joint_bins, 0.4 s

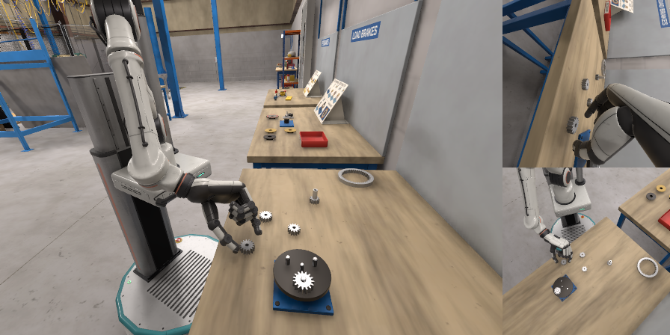R joints 34 15 134 -74 -58 -9, 568 -124 43, 71 -18 -68, 22 97 -2, 37, tips 22 26 176, 22 108 178, 9 61 105, -14 57 94, -31 56 84. Torso joints 512. Base. Camera 832 -486 470, -49 75 -45, 85 52 -5

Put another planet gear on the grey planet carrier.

128 134 129 134 128 119 57 128 132 128 128 124 128 128 128 128 128 128 128 128 128 128 128 128 128 128
